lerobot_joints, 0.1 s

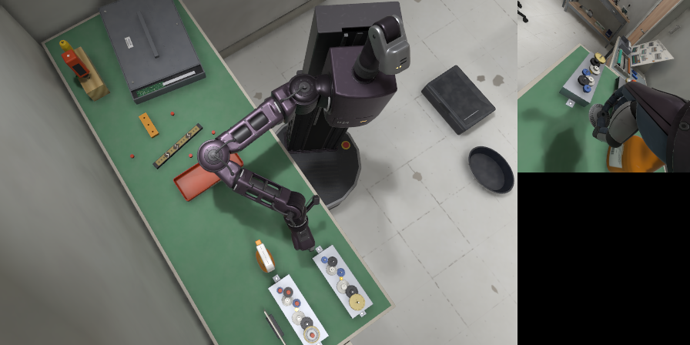R joints 88 63 -102 125 51 -55 55, 464 -167 968, -1 0 -100, 94 34 -1, 4, tips 15 27 90, 15 49 91, 5 37 56, -8 35 50, -18 34 45. Torso joints 703. Base. Camera 558 -317 2234, -25 1 -97, 6 100 0
{"j1.pos": 87.6, "j2.pos": 62.8, "j3.pos": -101.9, "j4.pos": 124.5, "j5.pos": 51.3, "j6.pos": -54.5, "j7.pos": 54.7, "grip.pos": 5, "thumb_x.pos": 14.8, "thumb_y.pos": 26.6, "thumb_z.pos": 90.1, "index_x.pos": 15.4, "index_y.pos": 49.2, "index_z.pos": 91.2, "middle_x.pos": 5.4, "middle_y.pos": 36.8, "middle_z.pos": 56.1, "ring_x.pos": -8.2, "ring_y.pos": 34.6, "ring_z.pos": 50.0, "little_x.pos": -18.1, "little_y.pos": 34.1, "little_z.pos": 45.0, "t1.pos": 702.9, "forward.pos": 0.0, "left.pos": 0.0, "turn_left.pos": 0.0}

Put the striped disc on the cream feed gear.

{"j1.pos": 88.3, "j2.pos": 52.6, "j3.pos": -99.6, "j4.pos": 116.5, "j5.pos": 53.3, "j6.pos": -57.1, "j7.pos": 56.8, "grip.pos": 0, "thumb_x.pos": 15.2, "thumb_y.pos": 29.4, "thumb_z.pos": 89.1, "index_x.pos": 16.0, "index_y.pos": 47.0, "index_z.pos": 90.5, "middle_x.pos": 5.4, "middle_y.pos": 36.8, "middle_z.pos": 56.0, "ring_x.pos": -8.2, "ring_y.pos": 34.7, "ring_z.pos": 49.9, "little_x.pos": -17.8, "little_y.pos": 33.6, "little_z.pos": 45.2, "t1.pos": 703.1, "forward.pos": 0.0, "left.pos": 0.0, "turn_left.pos": 0.0}
